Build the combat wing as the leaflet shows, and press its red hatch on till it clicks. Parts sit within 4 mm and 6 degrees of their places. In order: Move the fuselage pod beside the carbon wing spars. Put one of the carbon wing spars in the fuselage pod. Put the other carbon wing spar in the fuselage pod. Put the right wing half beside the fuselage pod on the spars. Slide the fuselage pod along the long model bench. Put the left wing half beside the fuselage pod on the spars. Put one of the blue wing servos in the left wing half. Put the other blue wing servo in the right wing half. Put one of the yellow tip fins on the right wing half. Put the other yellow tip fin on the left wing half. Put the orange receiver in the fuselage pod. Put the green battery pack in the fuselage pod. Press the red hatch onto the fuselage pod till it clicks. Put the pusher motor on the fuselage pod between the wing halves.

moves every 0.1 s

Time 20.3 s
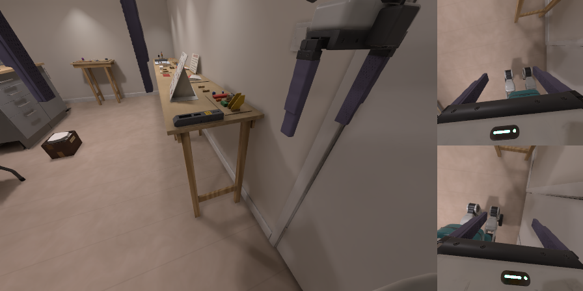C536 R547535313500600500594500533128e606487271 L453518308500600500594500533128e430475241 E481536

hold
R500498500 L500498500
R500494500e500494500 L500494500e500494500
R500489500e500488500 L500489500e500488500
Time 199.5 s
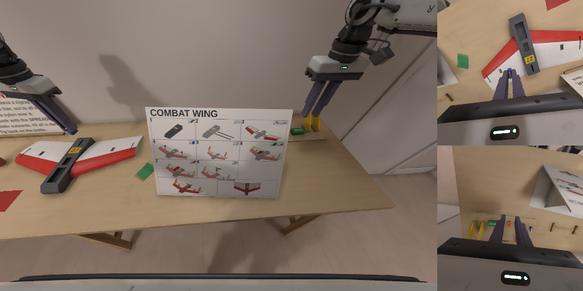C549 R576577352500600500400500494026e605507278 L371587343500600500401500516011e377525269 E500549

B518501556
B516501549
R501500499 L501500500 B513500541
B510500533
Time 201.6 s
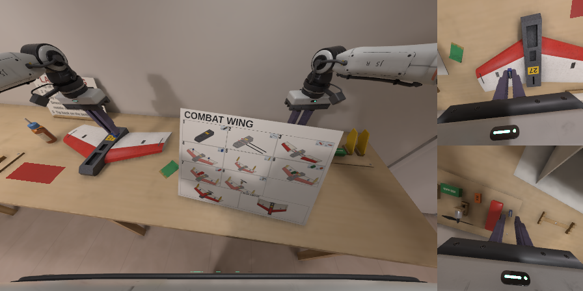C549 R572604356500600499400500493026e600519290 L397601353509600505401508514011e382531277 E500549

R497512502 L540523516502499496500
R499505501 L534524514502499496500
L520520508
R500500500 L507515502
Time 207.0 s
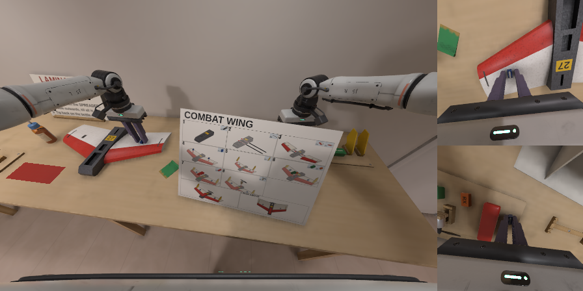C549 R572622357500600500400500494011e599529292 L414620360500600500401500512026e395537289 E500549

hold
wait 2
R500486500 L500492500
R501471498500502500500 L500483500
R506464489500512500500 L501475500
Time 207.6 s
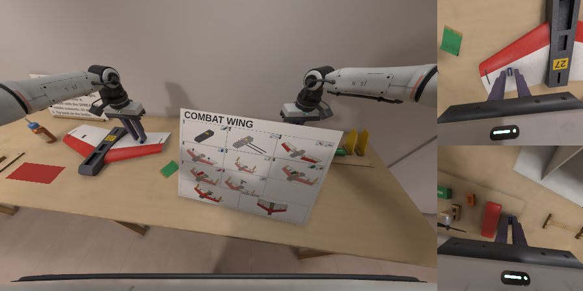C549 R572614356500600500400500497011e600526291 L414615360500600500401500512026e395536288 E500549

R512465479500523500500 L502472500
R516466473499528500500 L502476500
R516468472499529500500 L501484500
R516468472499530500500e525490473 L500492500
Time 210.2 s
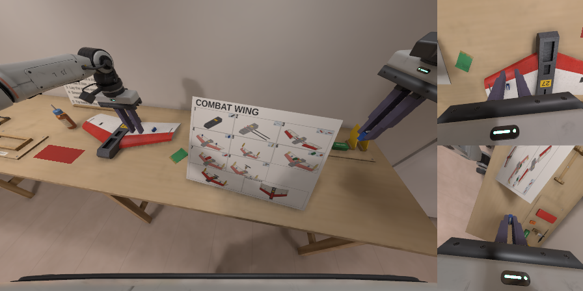C549 R595568318500600499484501599011e628511251 L414606360500600500401500512026e395531288 E500549

B441499529
R499499499 B437498532
B434498533
B432498534
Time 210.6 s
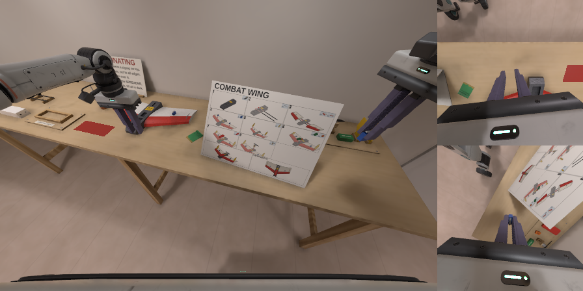C549 R595568318500600499484501599011e628511252 L414606360500600500401500512026e394531288 E500549

R500500500 B432498534
B434497533
B438498531
B442498529
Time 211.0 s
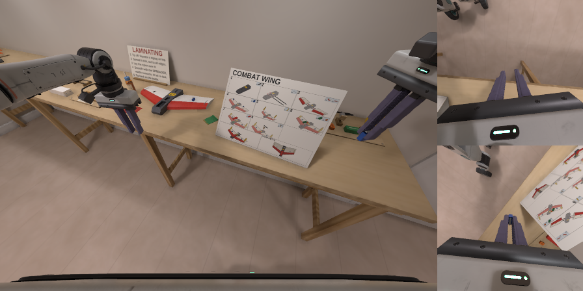C549 R595568318500600500484500599011e628511250 L414606360500600500401500512026e394531284 E500549

B447499527
B454499523
B462499519
L501501501 B471499515
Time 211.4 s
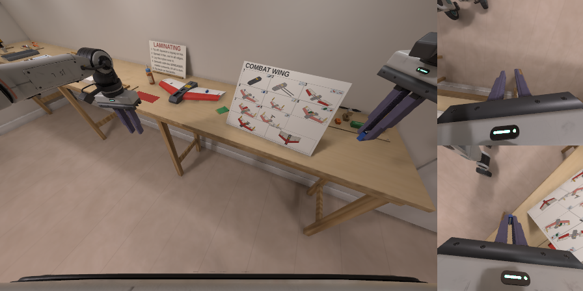C549 R595567318500600500484500599011e628511252 L414606360500600501401500512026e394531288 E500549

R501501501 B481500510
L501501501 B491500505
B500500503
B509500508
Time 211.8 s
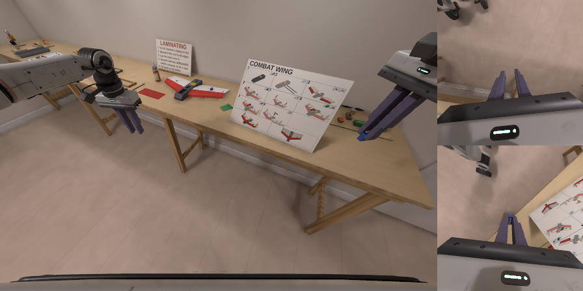C549 R595568318500600500484500599011e628511252 L414606360500600501401500512026e394531288 E500549

B517501516
B524501525
L498501501 B532501532
B539501539
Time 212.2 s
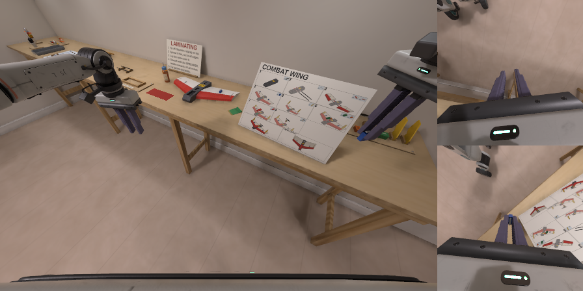C549 R595568318500600500484500599011e628511252 L414606360500600500401500512026e394531288 E500549

R500501502 B546502546
L499501500 B552502552
B557503557
R499500501 B561504561
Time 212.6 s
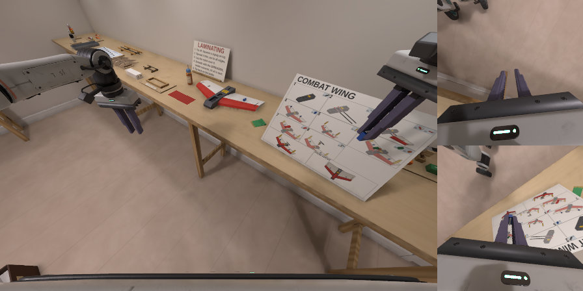C549 R595568318500600500484500599011e627511258 L414606360500600500401500512026e392531289 E500549

B565504564
L499501500 B568504567
B569504569
B569505570
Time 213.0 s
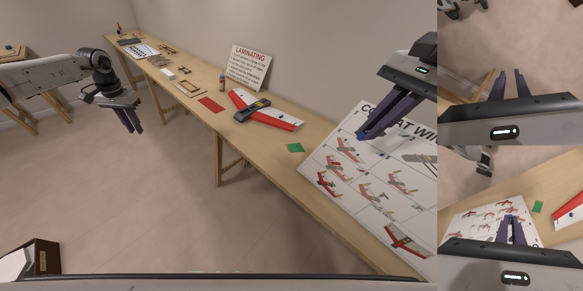C549 R594568318500600499484501599011e628511252 L414606360500600500401500512026e394531287 E500549

B569505569
B568504568
B566504566
B563504563
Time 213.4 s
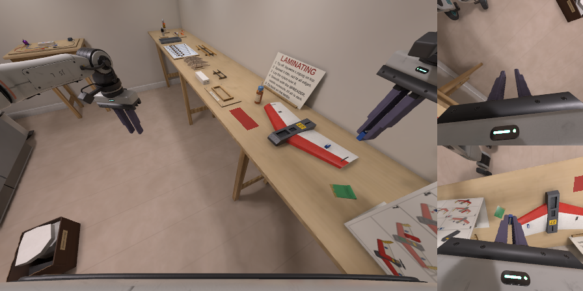C549 R594568318500600499484501599011e628511252 L414606360500600500401500512026e394531287 E500549

B559503558
R499499499501500500500 B553503553
B547502548
R500499499 B541502542
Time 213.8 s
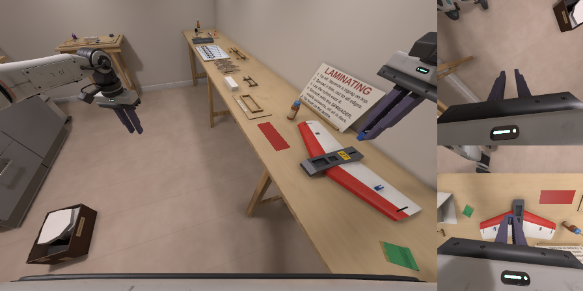C549 R594568318500600500484500599011e628511251 L414606360500600500401500512026e394531287 E500549

B535501535
R501500499 L501500500 B528500527
B520500519
B511500511
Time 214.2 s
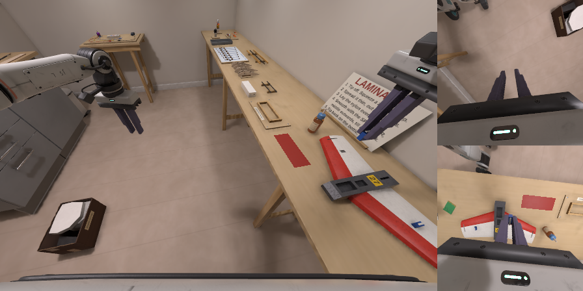C549 R595568318500600500484500599011e628511251 L414606360500600500401500512026e394531287 E500549

R501499498 L501499500
hold
hold
L500500500
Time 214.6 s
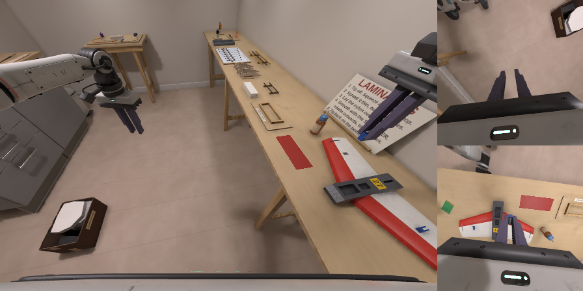C549 R595568318500600500484500599011e628511251 L414606361500600500401500512026e395531288 E500549

hold
hold
hold
R508509505501500500500
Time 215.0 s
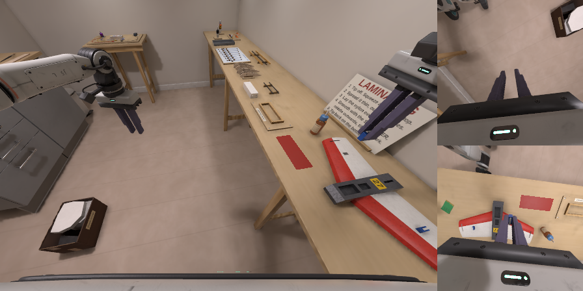C549 R595568318500600500484500599011e629511251 L414606360500600500401500512026e395531288 E500549

R517519512502500499500
R524528517503499499500
R528532520504499498500e505519502
R531535522504499498500
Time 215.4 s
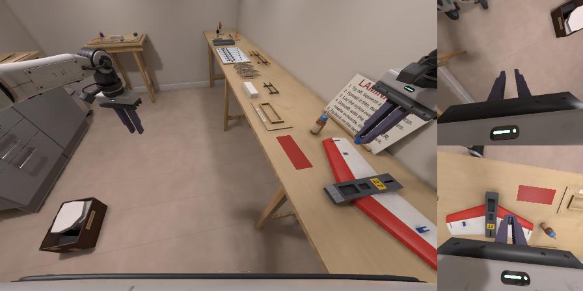C549 R606581326502600504483496598011e630517252 L414606360500600500401500512026e395531288 E500549

R531535522504499498500
R531534522505499498500
R531534522505499497500
R531535522505499497500
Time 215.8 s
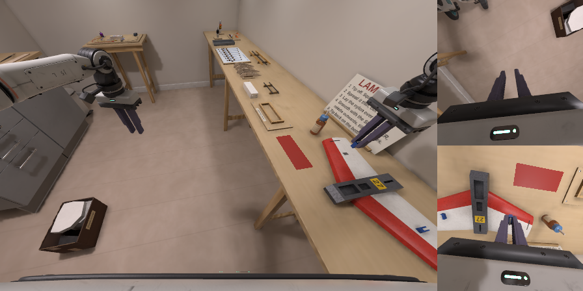C549 R620596335505599510481491598011e630522254 L414606360500600500401500512026e395531288 E500549

R530535522504499498500
R528534520504500498500
R524533517504500498500
R514525511
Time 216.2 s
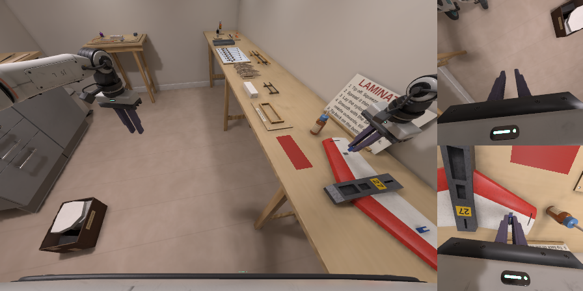C549 R631611343507599514481487597011e629527259 L414606360500600500401500512026e395531288 E500549

R504516505
R500508501501500500500
R499503500
hold
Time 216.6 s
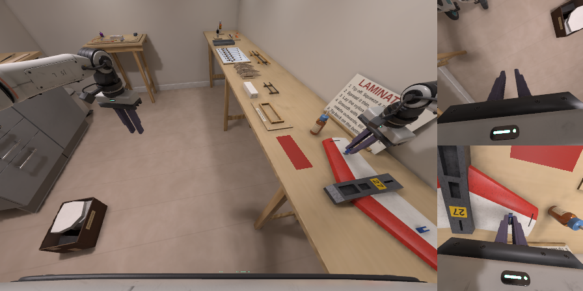C549 R632614344507599516480486597011e629528260 L414606360500600500401500512026e395531288 E500549

hold
R500500500
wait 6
R500502501
R501505503
R501506503
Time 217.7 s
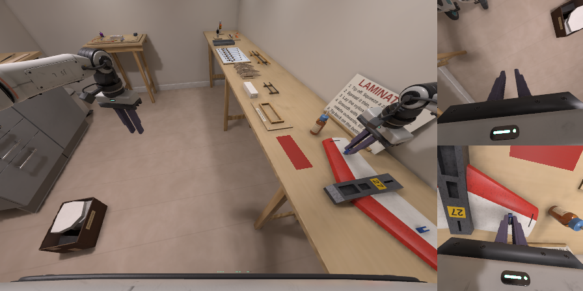C549 R632616344507599515480486597011e628529261 L414606360500600500401500512026e395531288 E500549

R500505501
R499504498
R499502497
R500501498497500501500e498504505
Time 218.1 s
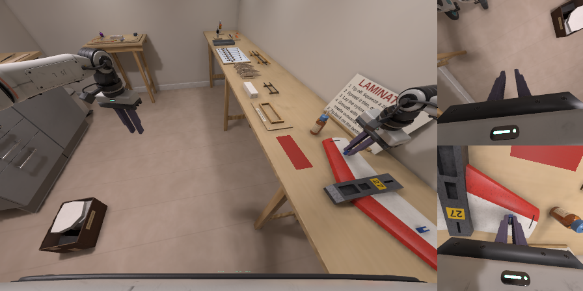C549 R632617344507599515480486597011e628529261 L414606360500600500401500512026e395531288 E500549

R500501500494500503500e494507513
R500502501493500503500
R500503501493500503500
R500503501493500503500
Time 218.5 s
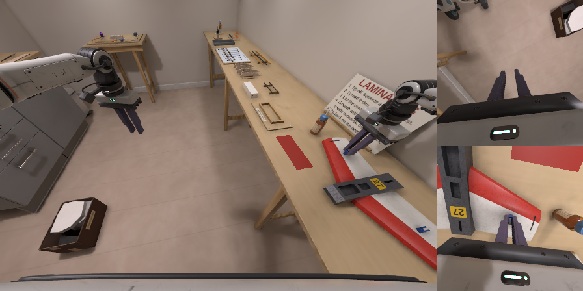C549 R632617344502600506481495598011e625531268 L414606360500600500401500512026e395531288 E500549

R500504501494500502500
R500504501497500501500
hold
hold
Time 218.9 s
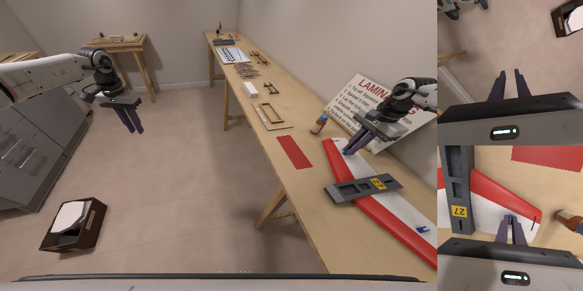C549 R632618344500600500481500598011e622532272 L414606360500600500401500512026e395531288 E500549

R501497500
R501492500501500499500
R501490500506500497500
R501492500510500495500
